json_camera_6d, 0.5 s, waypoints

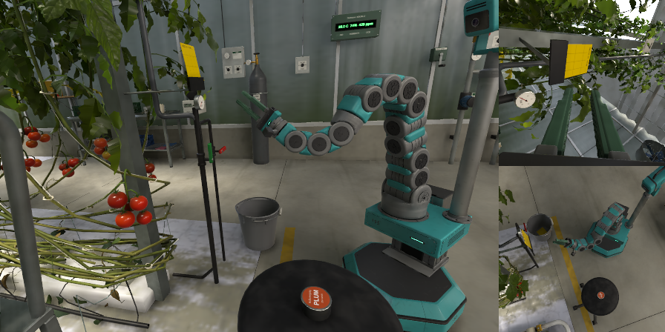R -23 -230 834, -75 -65 10, 55 -70 -46, 24. Camera 1010, -6 -95 -32
{"arm": {"position": [-0.023, -0.230, 0.834], "rotation": [-0.371, 0.287, -0.883, 0.548, -0.700, -0.458], "gripper": 0.024}}

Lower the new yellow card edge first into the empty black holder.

{"done": true}
